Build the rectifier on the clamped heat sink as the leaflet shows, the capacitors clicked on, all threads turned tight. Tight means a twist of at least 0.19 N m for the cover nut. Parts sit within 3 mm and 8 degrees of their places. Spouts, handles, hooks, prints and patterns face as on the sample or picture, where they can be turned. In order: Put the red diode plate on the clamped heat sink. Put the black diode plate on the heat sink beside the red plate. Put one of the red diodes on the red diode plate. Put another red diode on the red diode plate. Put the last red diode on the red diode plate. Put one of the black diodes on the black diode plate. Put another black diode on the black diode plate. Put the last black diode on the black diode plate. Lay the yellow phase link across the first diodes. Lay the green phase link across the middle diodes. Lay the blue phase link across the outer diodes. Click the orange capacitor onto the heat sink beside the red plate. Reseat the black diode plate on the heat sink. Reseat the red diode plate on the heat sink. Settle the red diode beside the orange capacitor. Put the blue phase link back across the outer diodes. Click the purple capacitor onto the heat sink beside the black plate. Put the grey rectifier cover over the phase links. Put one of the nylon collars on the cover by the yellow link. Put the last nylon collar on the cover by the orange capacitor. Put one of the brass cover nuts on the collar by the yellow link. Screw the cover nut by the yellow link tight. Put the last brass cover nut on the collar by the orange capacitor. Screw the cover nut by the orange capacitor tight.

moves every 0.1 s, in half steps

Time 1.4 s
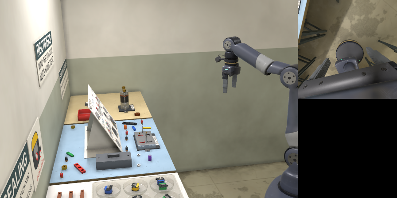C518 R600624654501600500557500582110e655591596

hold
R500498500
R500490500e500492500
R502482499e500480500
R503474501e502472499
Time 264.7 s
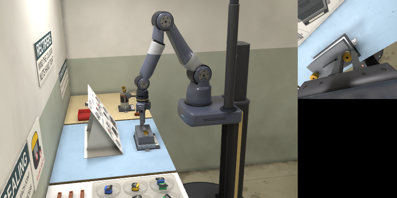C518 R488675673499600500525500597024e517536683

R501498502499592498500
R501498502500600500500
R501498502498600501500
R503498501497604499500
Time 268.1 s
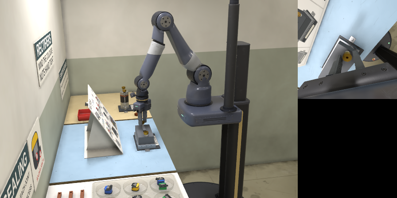C518 R488675673499600500544500590033e517536683

R501498502502400499500
R501498502500398500500
R501498502500398500500
R501500502501398502500
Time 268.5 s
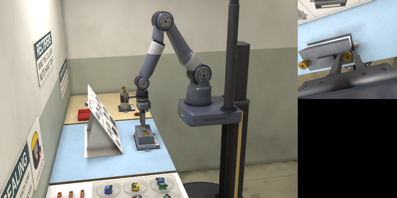C518 R488674673500600500469500595033e516536683

R500500500501398502500
R503500501500398500500
R503500501500398500500
R501498502501396502500
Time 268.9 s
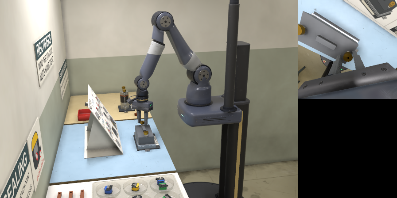C518 R488675673500600499411500546033e516536683

R501498502501396502500
R501500502502398499500
R501500502502398499500
R500498500501398502500
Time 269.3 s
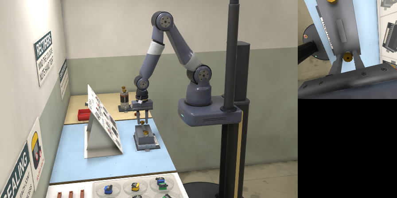C518 R488675673501600500405501469033e516536683

R501498502501398502500
R501500502500404500500
R501500502500416500500
R501498502500442500500
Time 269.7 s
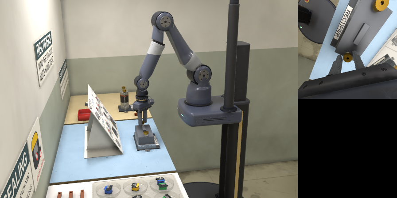C518 R488675673501600500448500414033e516536683

R501498502500474500500
hold
hold
R500500500500502500467
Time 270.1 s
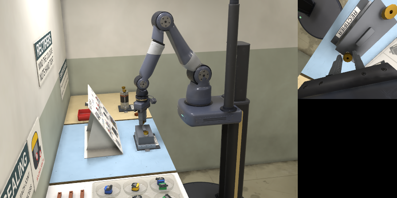C518 R488674673501600500459500409033e516536683

hold
hold
hold
hold
hold
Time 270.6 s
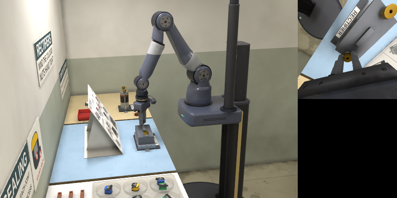C518 R488675673501600500458500409024e516537683

R501498502498516501500
R501498502498546501500
R501498502500572500500
R501498502500590500500
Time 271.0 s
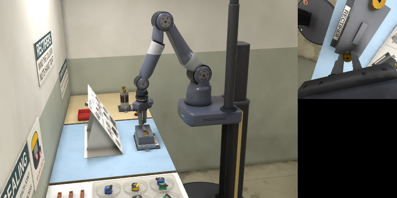C518 R488675673501600500438500421024e516536683

R501498502498600501500
R501498502498604501500
R501498502498604501500
R502498503498604501500
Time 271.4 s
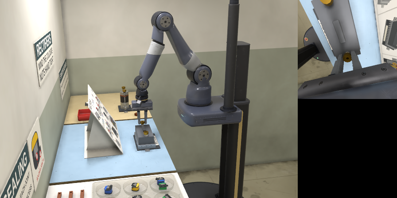C518 R488675673500600500400500495024e516536683

R504498502498604501500
R504498502498602501500
R504498502497604499500
R504498502497604499500
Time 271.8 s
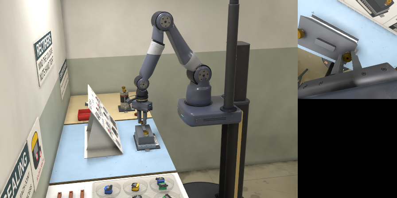C518 R488675673499600500426500567024e516536683

R504498502499602498500
R506498501499602498500
R506498501499604498500
R506498501499602498500
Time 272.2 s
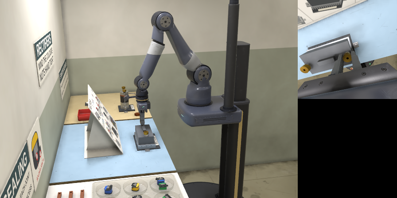C518 R487675673499600501496499600024e516536683

R506498501497602499500
R506498501497604499500
R504498499497604499500
R504498499497602499500
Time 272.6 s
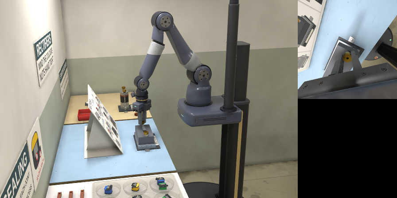C518 R488675673499600501568499574024e516537683

R504498499497602499500
R504498499497604499500
R503498498497604499500
R503498498498602501500
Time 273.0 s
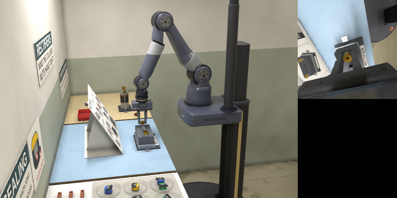C518 R488675674501600501600499504024e516537683

R503498498498602501500
R503498498497604502500
R503498498497596502500
R502498499498584501500
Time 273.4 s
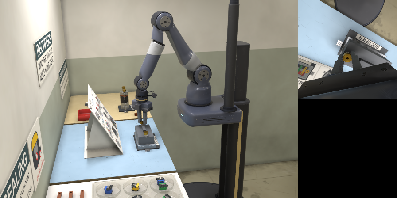C518 R488675673501600501580500440024e516537683

R502498499500558500500
R502498499498528501500
hold
hold
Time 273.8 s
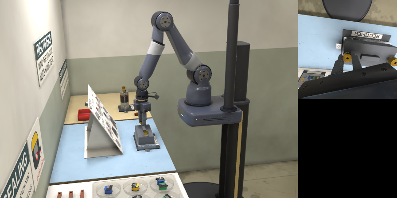C518 R488675673500600501554500416024e516537683

hold
hold
R502498499500498500510
R502498499500498500509
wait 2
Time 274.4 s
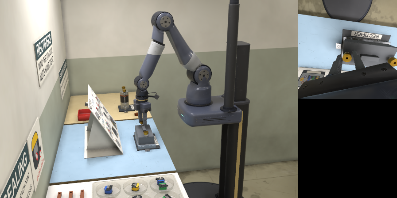C518 R488675673501600501555500416033e516537683

R501498502500482500500
R501498502500454500500
R501498502500426500500
R501500502500408500500
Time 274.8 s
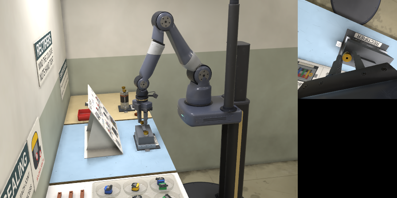C518 R488674673500600501573500432033e516536683

R501500502500400500500
R500500500500396500500
R500498500500396500500
R501498502501396502500
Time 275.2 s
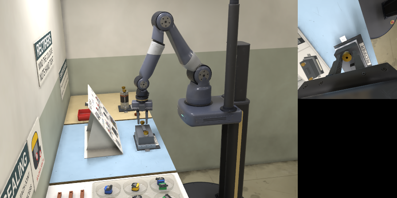C518 R488675673500600501599500511033e516536683

R501500502501394502500
R501500502500394500500
R501498502500394500500
R501498502500396500500
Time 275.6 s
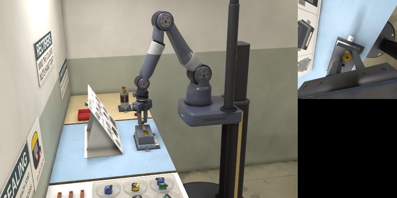C518 R488675673499600500568500573033e517536683

R501500502502396499500
R500500500503396501500
R500500500501396502500
R501498502500396500500
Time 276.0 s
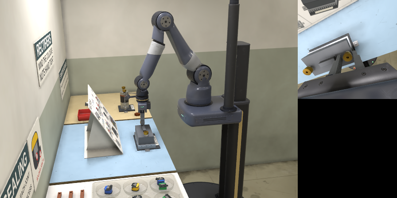C518 R488675673499600500485500599033e516536683

R501498502500396500500
R501500502500396500500
R503500501500396500500
R501498502501394502500
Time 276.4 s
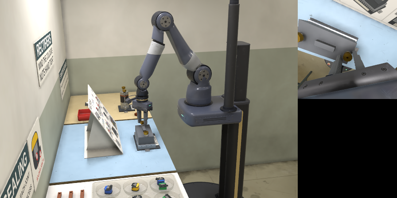C518 R488675673500600499419500558033e516536683

R501498502501396502500
R501500502503394501500
R501500502502396499500
R500500500500394500500
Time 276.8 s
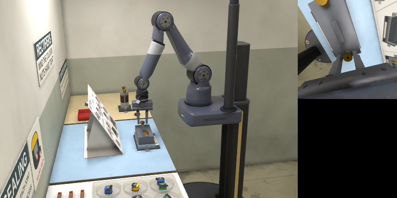C518 R488675673500600500402500483033e516536683

R500498500500394500500
R501498502501396502500
R501498502501396502500
R501500502500394500500
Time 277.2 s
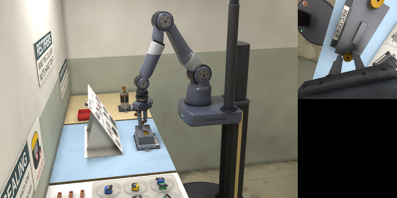C518 R488674673500600500444500417033e516536683

R501500502500402500500
R501500502500416500500
R501498502500442500500
R500498500500472500500
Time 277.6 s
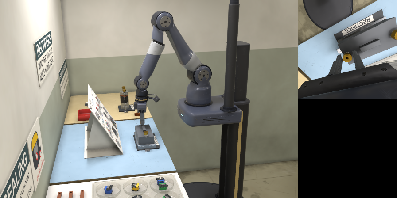C518 R488675673501600500499500400033e516536683

hold
R501500502
R501500502500502500467
hold
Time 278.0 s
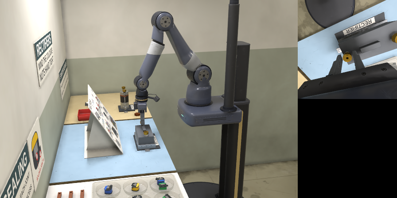C518 R488675673501600500506500400033e516537683

hold
hold
R503498501498516501500
R503498501498546501500
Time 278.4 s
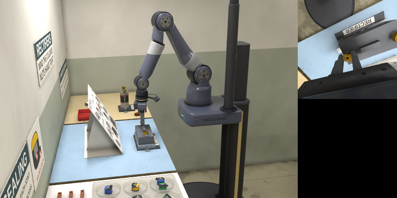C518 R488675673501600500501500400024e516536683

R503498501500574500500
R503498501500594500500
R503498501499602498500
R503498501497604499500
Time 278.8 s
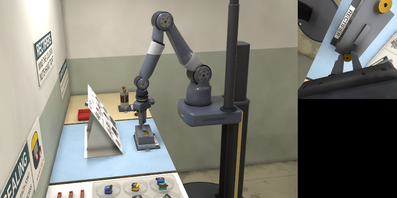C518 R488675673501600500439500421024e516536683

R503498501498604501500
R503498501497604499500
R503498501497606499500
R503498501498606501500
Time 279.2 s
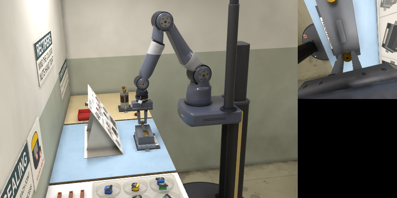C518 R488675673500600500401500488024e516536683

R503498501498606501500
R504498502498604501500
R504498502497604499500
R504498502497604499500
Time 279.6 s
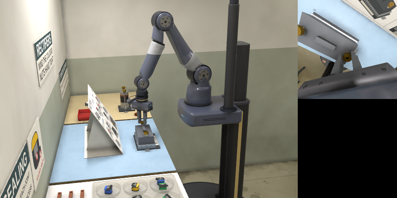C518 R488675673500600500422500563024e516536683

R504498502499606498500
R504498502499606498500
R506498501499604498500
R506498501497604499500
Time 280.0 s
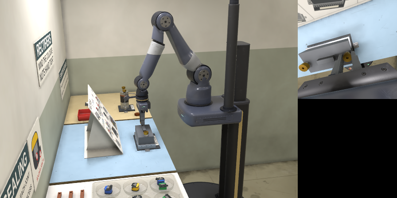C518 R488675673499600501492499600024e516536683

R504498499497604499500
R504498499497606499500
R504498499497606499500
R504498499497606499500
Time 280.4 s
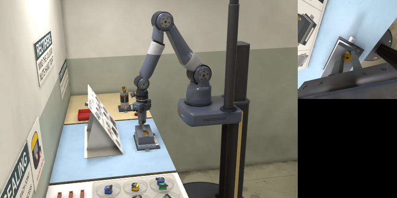C518 R488675673499600501558499582024e516536682

R504498499497606499500
R504498499496606501500
R504498499496604501500
R504498499498604501500
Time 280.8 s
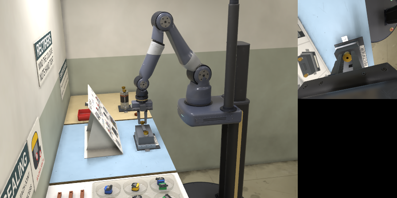C518 R488675673500600501599500516024e516537683

R504498499498606501500
R503498498498606501500
R503498498498598501500
R502498499498584501500
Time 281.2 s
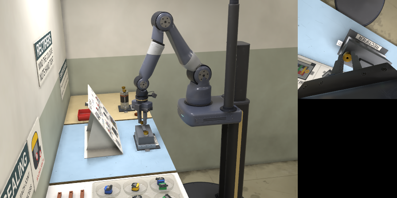C518 R488675673500600501575500434024e516537683

R502498499498560501500
R502498499498528501500
hold
hold
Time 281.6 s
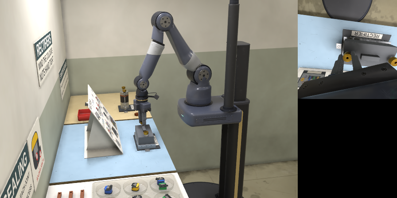C518 R488675673501600501554500416024e516537683

hold
hold
R502498499498498501510
R502498499498498501509
hold
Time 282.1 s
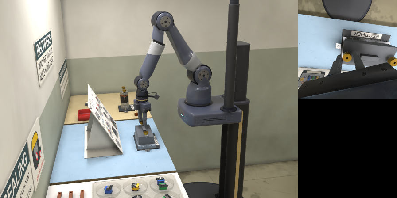C518 R488675673500600500554500416033e516536683

R501498502500500500500
R501498502500484500500
R501498502500454500500
R501500502500426500500
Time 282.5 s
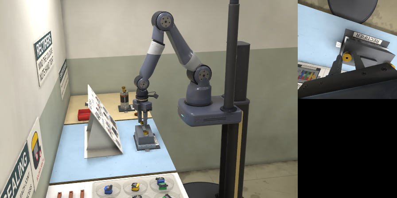C518 R488674673500600500573500431033e516536683

R501500502500408500500
R501500502500398500500
R501498502501394502500
R500498500501396502500
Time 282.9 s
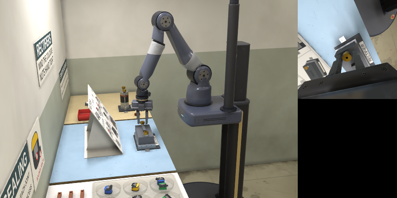C518 R488675673500600500600500491033e516536683

R500500500500394500500
R501500502502396499500
R501498502500396500500
R501498502500394500500
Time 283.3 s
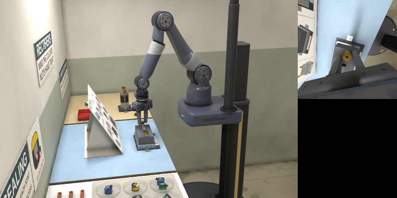C518 R488674673500600500569500573033e516536683

R501500502501396502500
R501500502501396502500
R501500502500396500500
R501498502502394499500
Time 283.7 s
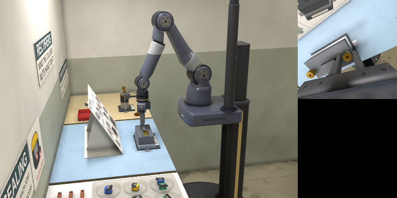C518 R488675673499600500506500600033e516536683

R501498502503394501500
R500500500501396502500
R502500499500396500500
R503498501500394500500
